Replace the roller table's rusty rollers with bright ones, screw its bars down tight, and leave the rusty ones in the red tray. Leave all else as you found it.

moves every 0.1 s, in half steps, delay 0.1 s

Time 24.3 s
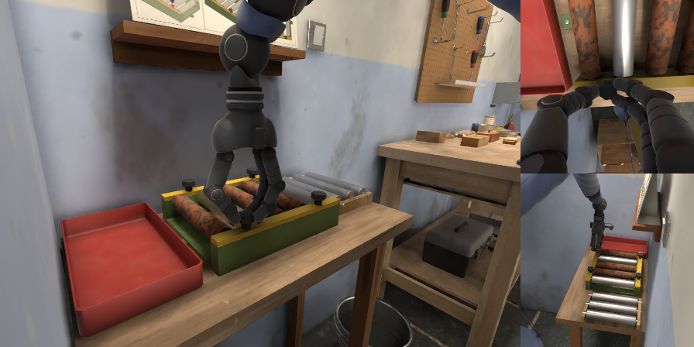C515 R494548363501600500574499567019t500477675i515519676m485518676e573399413

R500496500499398502500
R500496500499398502500e507474460
R500496500498398499500
R498496499500398500500
R498496499500396500500e505478455
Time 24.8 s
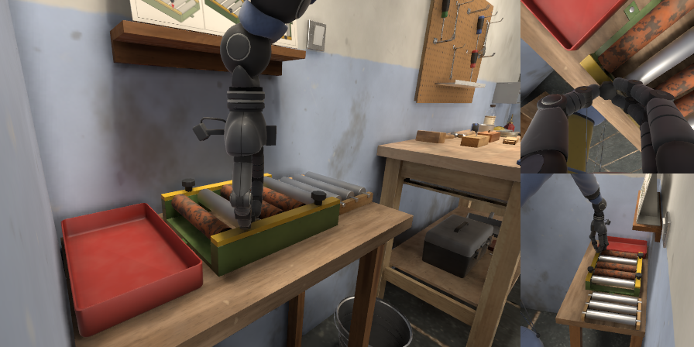C515 R494548363500600500489500599019t500477676i515519676m485518676e575392403

R496496499500396500500
R496496499500414500500t500516494i500490496m500491497
Rt500503499i500498499m500498499
R496496499499508502500t500499500i500501500m500501500e492522544
R496498499500560500500t500498500i500502500m500503500e484554598
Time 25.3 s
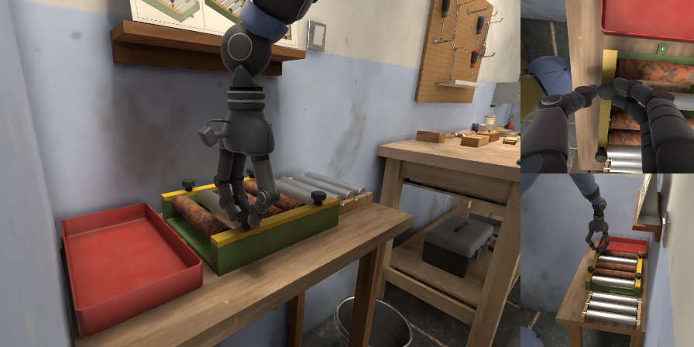C515 R494548363500600500440500580022t500475676i515519676m485520676e575389399

R498498499500592500500t500497500i500504500m500503500
R500498500500604500500t500496499i500506500m500505500
R501496496502604501500t500496500i500507501m500506501
R504498495502602501500i500506501m500506501
R503498497500602500500i500504502m500504502e490534537
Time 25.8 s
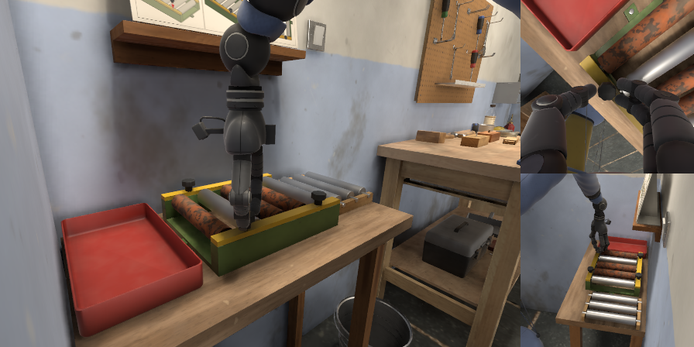C515 R494547363500600500525500597035t500469676i515527677m485527677e573400416

R501500498500602500500m500503501
R501498496500600500500
R501498496502600501500i500501500e488534530
R501498496503600499500
R501498496501600498500e487532525
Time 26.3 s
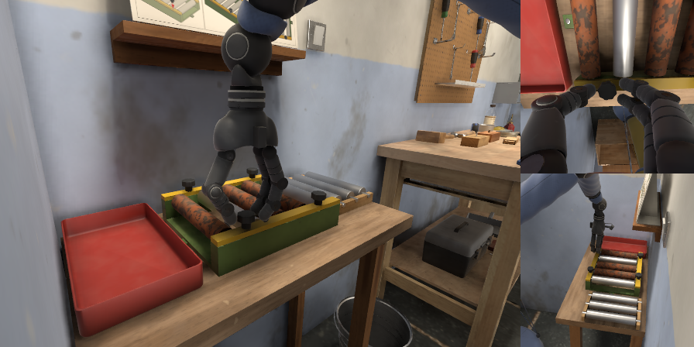C515 R494548363500600500593500537038t500469676i515530678m485529678e571409425

R501498498500602500500
R501498498502602501500
R499498496502600501500e489534521
R499498496500600500500
R499498496500600500500e489532520
